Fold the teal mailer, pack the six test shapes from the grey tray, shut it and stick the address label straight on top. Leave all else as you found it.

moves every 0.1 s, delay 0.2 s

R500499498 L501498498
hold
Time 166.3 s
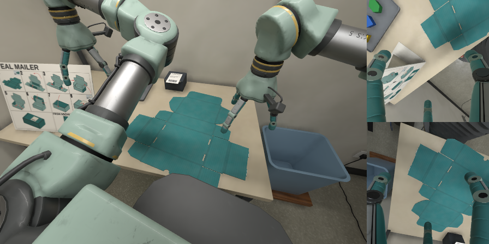C547 R547574325500600500410500544142t500418647i571541647m429541647e601526281 L425558362500600500590500457142t500582647i571459647m429459647e485524337

hold
L500499499
hold
hold
hold
hold
hold
L501498498
R501499499
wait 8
R500496498 L500496498
R500489498e500492501 L500489498e500493501
R500480498e500482501 L500480499e500484501
R500471499e500473501 L500470499e500475501
R500466499e499469500 L501465498e500470500
R501465498e499469500 L501465498e500469499
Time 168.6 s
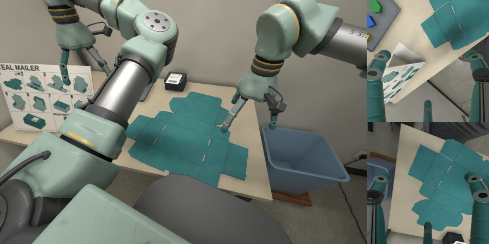C547 R547574324500600500410500544142t500418647i571541647m429541647e601524281 L425557362500600500590500457142t500582647i571459647m429459647e485523337

R501468498e499471500 L501468498e500471499
R501471498e500474500 L501471499e500475500
R501478499e500479501 L500477499e501481502
R500486499e501486502 Le501489502
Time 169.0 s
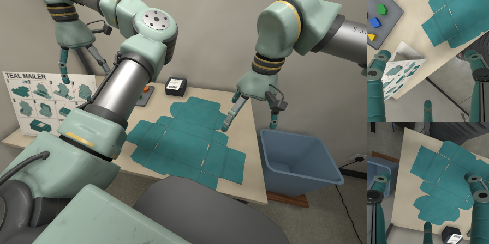C547 R547572324500600500410500544142t500418647i571541647m429541647e601523280 L425556362500600500590500457142t500582647i571459647m429459647e485522337

L500493498
hold
hold
hold
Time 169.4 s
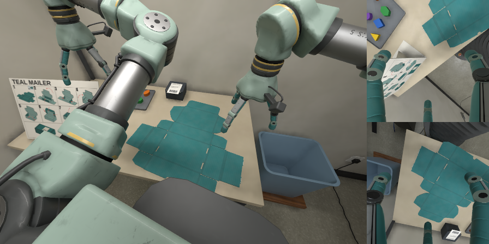C547 R547574325500600500410500544142t500418647i571541647m429541647e601526281 L425558362500600500590500457142t500582647i571459647m429459647e485525337

hold
B499500501
B492504506
B480510517
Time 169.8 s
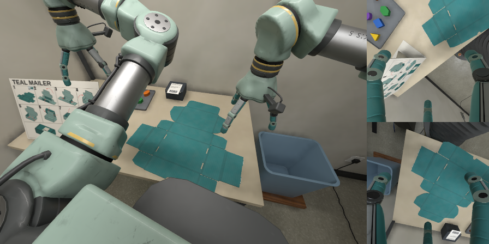C547 R547574325500600500410500544142t500418647i571541647m429541647e601525281 L425558362500600500590500457142t500582647i571459647m429459647e485524337

B465516528
B454520538
B446523543
B445524545
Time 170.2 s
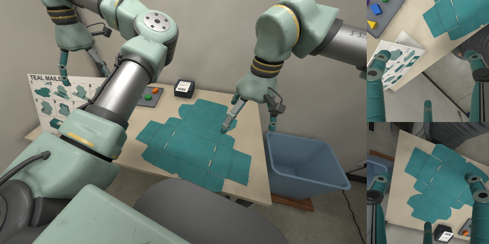C547 R546574323499600500410500544142t500418647i571541647m429541647e599525279 L424557361499600500590500457142t500582647i571459647m429459647e483524335

B449522541
B458518535
B470513525
B485507513
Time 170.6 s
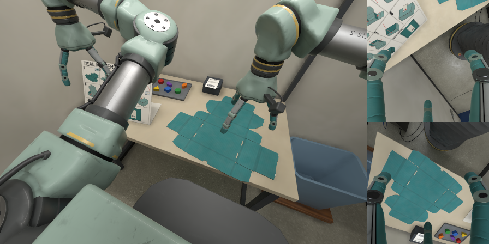C547 R548574325501600500410501544142t500418647i571541647m429541647e604526282 L426558362501600500590499457142t500582647i571459647m429459647e488524338

hold
hold
L501499500
hold
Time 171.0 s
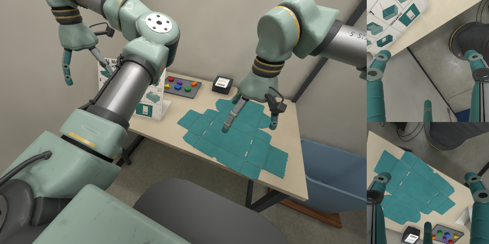C547 R548575325500600500410500544142t500418647i571541647m429541647e601526281 L426558363500600500590500457142t500582647i571459647m429459647e486525337

hold
hold
hold
hold
